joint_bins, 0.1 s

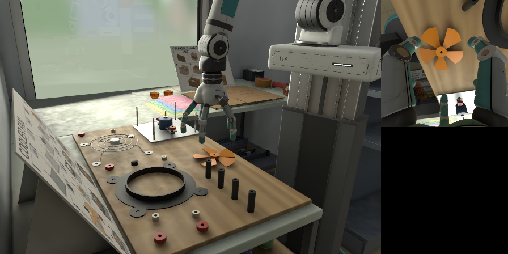R joints 22 33 131 -3 16 63, 407 -142 923, -1 -1 -100, 14 -99 1, 146, tips 0 -82 147, 77 -25 147, 47 66 147, -48 65 147, -77 -25 147. Torso joints 809. Base. Camera 1072 445 1243, -66 -67 -33, -71 70 1

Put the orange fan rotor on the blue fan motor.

125 127 129 130 127 126 236 128 128 128 128 128 128 128 128 128 128 128 128 128 128 128 128 128 128 128
